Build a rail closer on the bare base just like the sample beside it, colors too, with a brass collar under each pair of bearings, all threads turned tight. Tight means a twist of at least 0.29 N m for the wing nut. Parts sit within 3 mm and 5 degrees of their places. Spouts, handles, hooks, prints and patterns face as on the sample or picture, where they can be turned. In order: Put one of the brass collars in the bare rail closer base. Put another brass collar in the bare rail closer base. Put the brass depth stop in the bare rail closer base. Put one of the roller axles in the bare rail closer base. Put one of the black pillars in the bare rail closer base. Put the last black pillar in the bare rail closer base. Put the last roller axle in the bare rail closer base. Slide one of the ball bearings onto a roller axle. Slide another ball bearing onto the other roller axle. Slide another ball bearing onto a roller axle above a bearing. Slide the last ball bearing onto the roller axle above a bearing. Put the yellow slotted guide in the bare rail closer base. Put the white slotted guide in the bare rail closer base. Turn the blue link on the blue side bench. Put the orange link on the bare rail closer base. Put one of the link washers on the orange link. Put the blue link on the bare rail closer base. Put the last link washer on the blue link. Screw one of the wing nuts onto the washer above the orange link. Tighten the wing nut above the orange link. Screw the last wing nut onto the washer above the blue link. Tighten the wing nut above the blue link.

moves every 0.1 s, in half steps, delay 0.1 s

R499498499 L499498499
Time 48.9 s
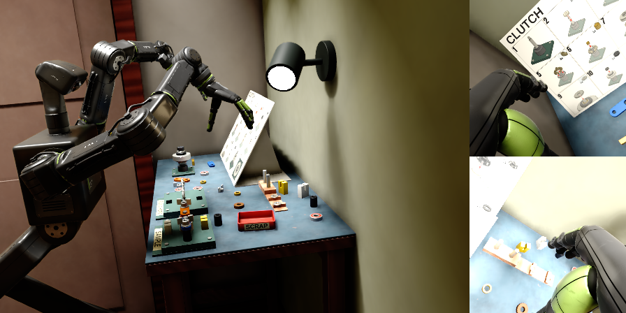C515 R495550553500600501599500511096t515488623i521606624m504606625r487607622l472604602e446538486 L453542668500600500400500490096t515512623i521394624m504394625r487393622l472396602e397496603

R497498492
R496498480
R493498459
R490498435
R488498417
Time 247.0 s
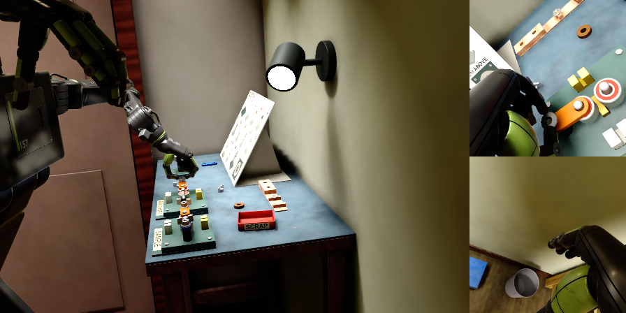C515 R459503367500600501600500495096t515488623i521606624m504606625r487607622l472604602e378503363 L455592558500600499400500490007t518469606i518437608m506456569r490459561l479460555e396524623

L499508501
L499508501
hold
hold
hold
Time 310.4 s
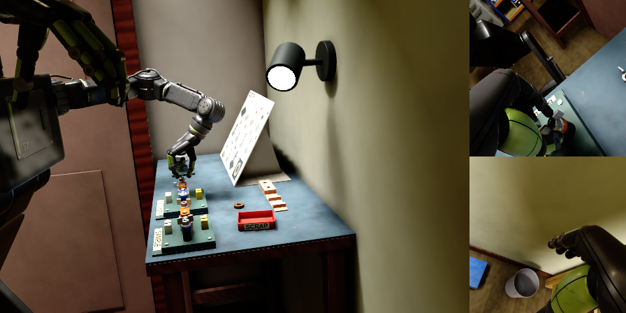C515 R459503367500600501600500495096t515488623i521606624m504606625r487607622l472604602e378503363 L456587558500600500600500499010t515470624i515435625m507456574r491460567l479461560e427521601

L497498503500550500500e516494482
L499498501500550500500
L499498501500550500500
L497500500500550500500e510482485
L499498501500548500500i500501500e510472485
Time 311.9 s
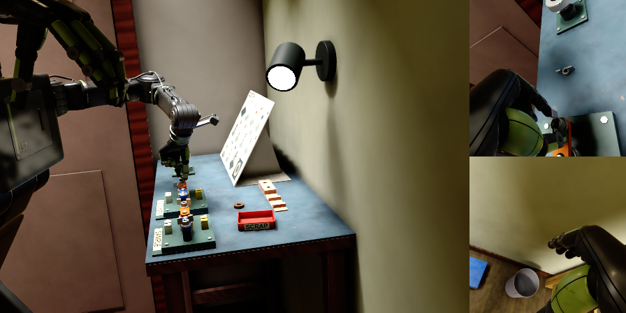C515 R459503367500600501600500495096t515488623i521606624m504606625r487607622l472604602e378504363 L455587557499600500553500415011t520472625i515434626m507456574r491460567l479461560e431523596

L500500503500500500500t489497499i501507498
hold
Lt488497498i501507498
Lt488497498
L499498501500500500500t487497498i501508498
Lt487496498
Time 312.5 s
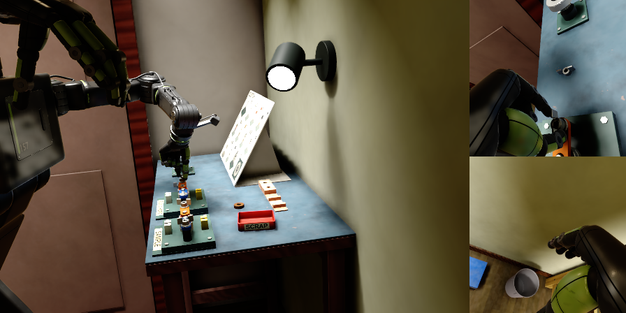C515 R459503367500600501600500495096t515488623i521606624m504606625r487607622l472604602e378504363 L455587557499600500554500416011t519471625i515434626m507456574r491460567l479461560e431523596

Lt486496498i502509498
Lt486496498
L499498501500500500500t485496498
hold
Lt484495497i502510497
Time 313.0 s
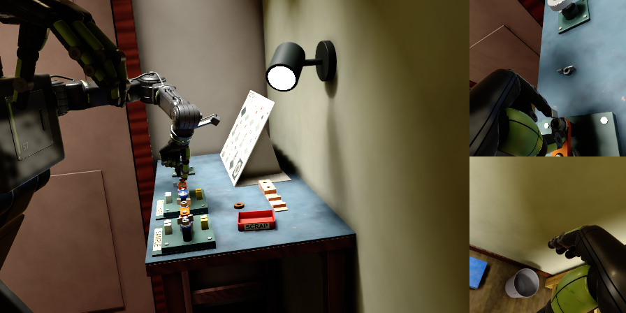C515 R459503367500600501600500495096t515488623i521606624m504606625r487607622l472604602e378504363 L455587557499600500555501417011t518471625i515434626m507456574r491460567l479461560e431523596

Lt484495497
Lt484495497
L497498503500492497500t484498497i502508498e501492499
Re500500500 L503500505500466497500i502507498e504472496
Re500502500 L505492507500458500500t484498497e504460493
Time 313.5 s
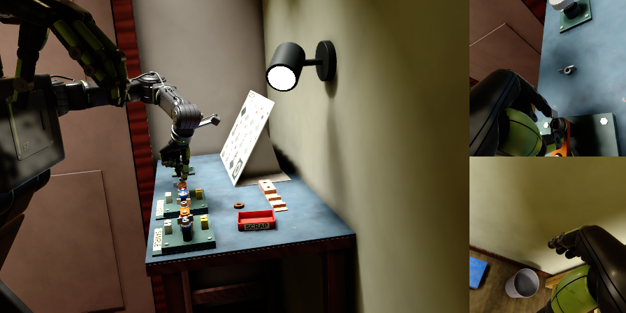C515 R459503367500600501600500495096t515488623i521606624m504606625r487607622l472604602e378504363 L455587557499600500558500419011t516471624i515435625m507456574r491460567l479461560e431523596

L503476505500478500500e502458494
L502470504t490499498e500464497
L503472503t492498498e500472497
L502484504500480500500t499499499i501505498e500478497
L499498504500438500500t510502502i499496501e497494503
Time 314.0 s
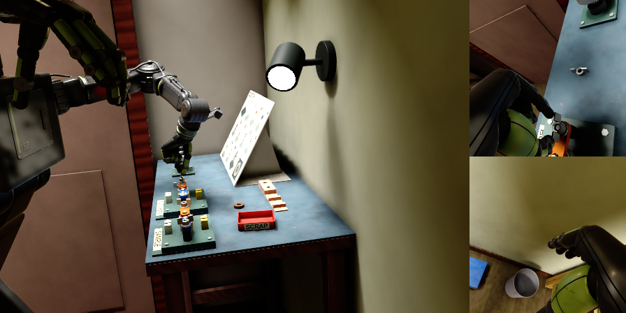C515 R459503367500600501600500495096t515488623i521606624m504606625r487607622l472604602e378504363 L456583558500600500573500432007t502470622i517440624m507456574r491460567l479461560e431513595

L500498503501410499500t512503503i498493502
L499500504500402500500t510502502e480508525
L497500503500400500500
L496498502500400500500
L496498502500400500500i500499500
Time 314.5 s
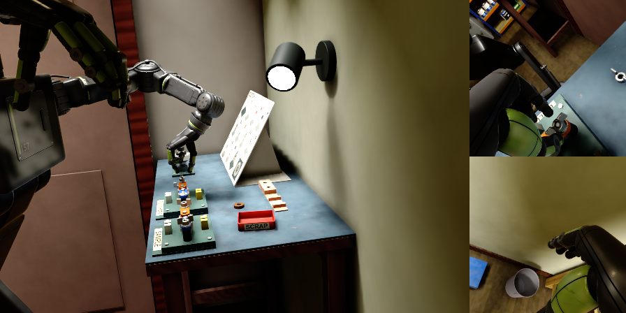C515 R459503367500600501600500495096t515488623i521606624m504606625r487607622l472604602e378504363 L457583558500600500600500503013t515473624i515435625m507456574r491460567l479461560e427514600

L499498501500402500500
L499498501500402500500
L496500502501400499500e432504552
L496500502501400499500
L497498500501400499500
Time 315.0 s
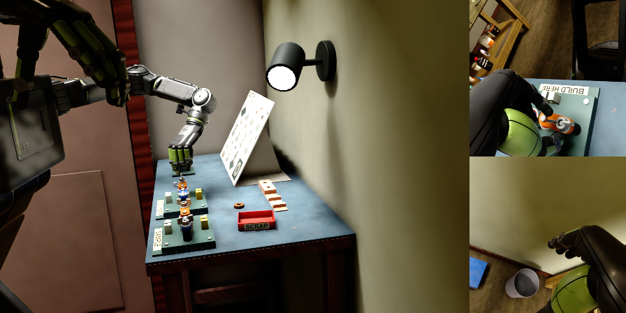C515 R459503368500600501600500495096t515488623i521606624m504606625r487607622l472604602e378504363 L457583558499600500556500583013t515473624i515434625m507456574r491460567l479461560e412517614

L497500500500400500500e419504540
L497498500500400500500
L497498500501406499500
L497498500500418497500
L500498500500426500500
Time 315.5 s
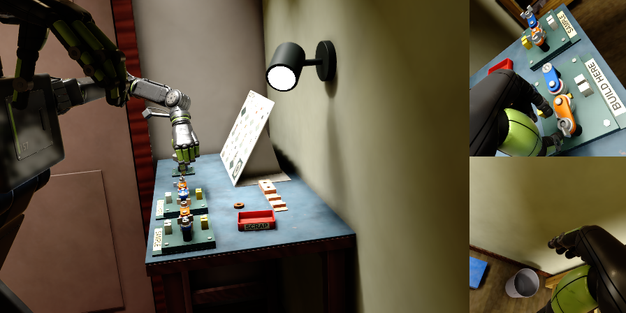C515 R459503368500600501600500495096t515488623i521606624m504606625r487607622l472604602e378504363 L456583558499600501468499595013t515473624i515434625m507456574r491460567l479461560e392518624

L500500500500428500500
L499500501500430500500
L499498501500432500500t500497500i500502500
L499502501500452500500t500495499i500504499m500500499r500499499l500500499
L500508503t500498500i500502500m499500500l500499500
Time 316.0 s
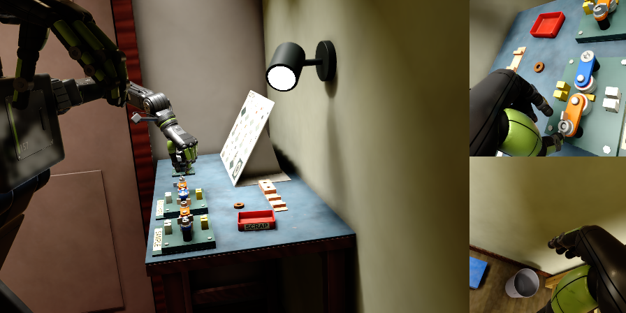C515 R459503368500600501600500495096t515488623i521606624m504606625r487607622l472604602e378504363 L456583558499600500416499555012t515472624i515434625m507456574r491460567l479461560e385520626

L500516503t500497499i500503499l500500499
L499522501t500501501i500499501m500500501l500500501
L496518502t500498500i500502500m500501500l500500499
L497514503t500495499i500504499m500500497r499500497l500500498
Lt499500500i500499500m500500501r500500501l500500501
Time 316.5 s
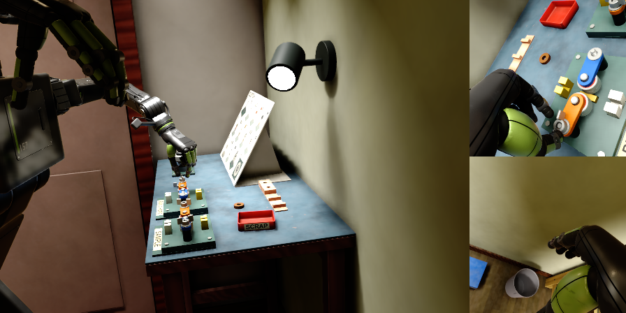C515 R459503367500600501600500495096t515488623i521606624m504606625r487607622l472604602e378504363 L456587558499600500412500548008t516470624i515437625m506456574r491459566l479461559e386520626

Lm500500501l500500501
L501498501500502500500r500500502
L500500503500516500500t499501500i500499500
L500500503499536501500t498501500
L500500503497548500500t498500500
